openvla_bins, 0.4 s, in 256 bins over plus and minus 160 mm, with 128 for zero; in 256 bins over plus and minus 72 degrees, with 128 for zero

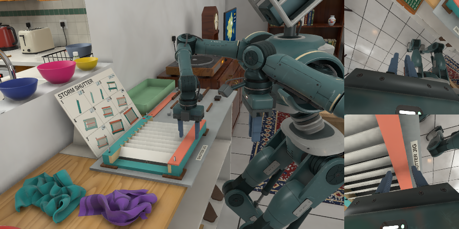R 67 80 1171, 5 92 39, 94 10 -34, 53. L 215 53 780, 5 92 39, -1 -39 92, 18. Base. Camera 616, -5 -92 -39

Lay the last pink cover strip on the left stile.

118 99 163 130 157 140 123 128 128 128 128 128 128 41 128 128 128
